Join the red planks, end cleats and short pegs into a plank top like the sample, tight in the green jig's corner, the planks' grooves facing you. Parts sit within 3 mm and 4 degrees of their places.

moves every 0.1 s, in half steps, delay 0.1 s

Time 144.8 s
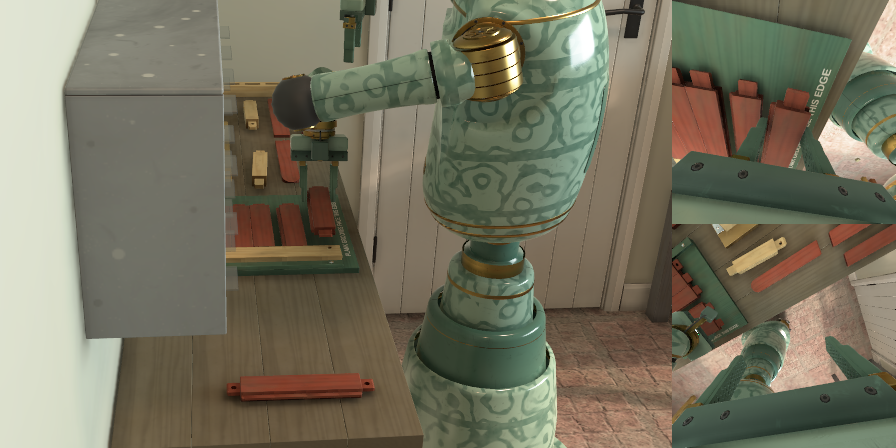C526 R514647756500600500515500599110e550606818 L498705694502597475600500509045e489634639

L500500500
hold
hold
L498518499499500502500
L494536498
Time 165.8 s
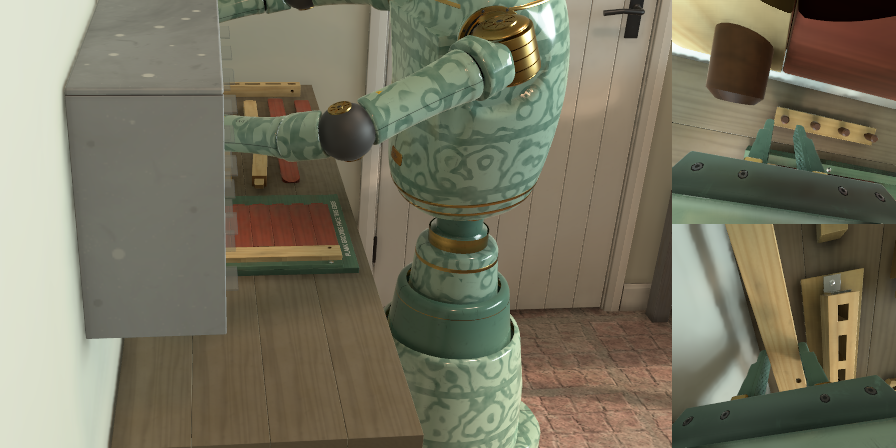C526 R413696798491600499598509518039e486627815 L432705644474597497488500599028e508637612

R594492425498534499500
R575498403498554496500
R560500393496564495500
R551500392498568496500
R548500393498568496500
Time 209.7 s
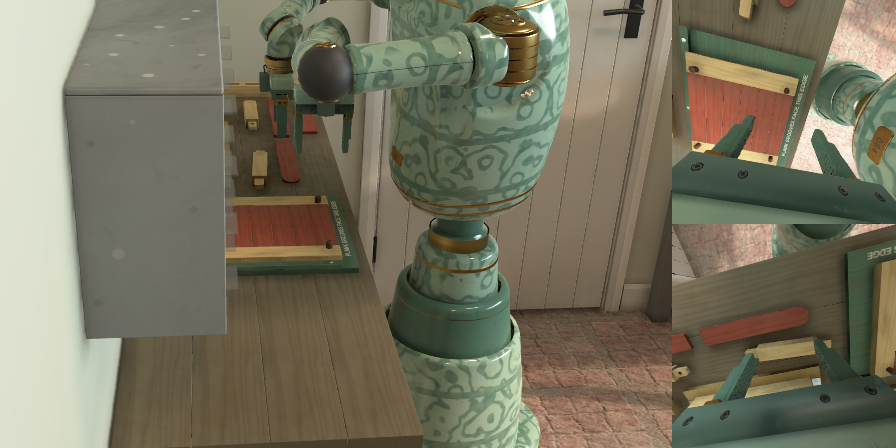C526 R477690753500600499512499401080e494626823 L499679694499600499599501511079e500616623

hold
hold
hold
hold
hold
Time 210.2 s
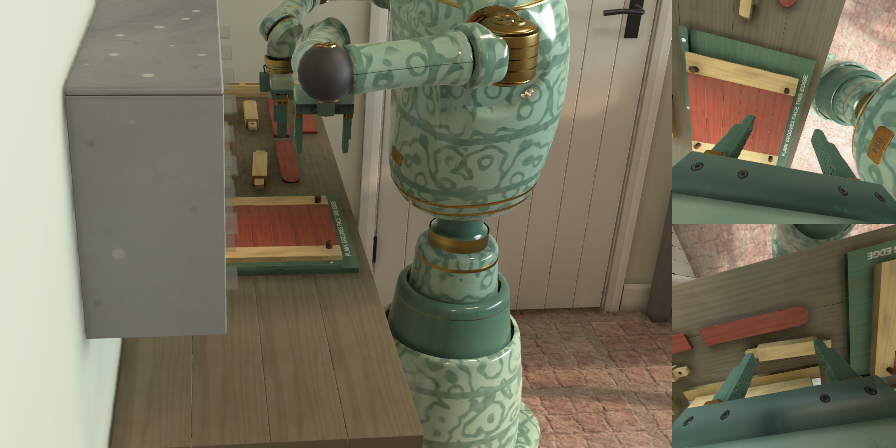C526 R477690753500600499512499401080e494626823 L499679694499600499599501511079e500616623

done
